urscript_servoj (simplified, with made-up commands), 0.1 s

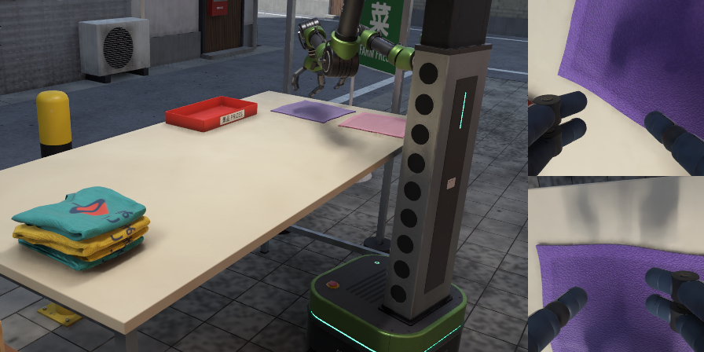R joints 4 -4 109 17 -59 158, 536 -215 102, 15 4 -99, -95 -27 -15, 45, tips 0 -31 146, 12 31 146, -12 30 147. L joints -30 13 94 20 -111 63, 501 -21 102, 36 9 -93, -81 -46 -36, 44, tips 0 31 146, 12 -31 147, -12 -30 147. Torso joints 693. Base. Camera -1061 1679 603, 67 -65 -35, -68 -73 4
right: servoj([0.0629, -0.0616, 1.9003, 0.2959, -1.0345, 2.7561])
right: rq_move(165)
right: set_thumb([0.000, -0.031, 0.146])
right: set_index([0.012, 0.031, 0.146])
right: set_middle([-0.012, 0.030, 0.147])
left: servoj([-0.5231, 0.2188, 1.6323, 0.3508, -1.9360, 1.0992])
left: rq_move(165)
left: set_thumb([0.000, 0.031, 0.146])
left: set_index([0.012, -0.031, 0.147])
left: set_middle([-0.012, -0.030, 0.147])
set_torso([0.693])
set_base([0.000, 0.000, 0.0000])

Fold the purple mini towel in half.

right: servoj([0.0531, -0.0576, 1.8746, 0.2790, -1.0225, 2.7724])
left: servoj([-0.5052, 0.2326, 1.5877, 0.3747, -1.9424, 1.0752])
left: set_middle([-0.012, -0.030, 0.146])
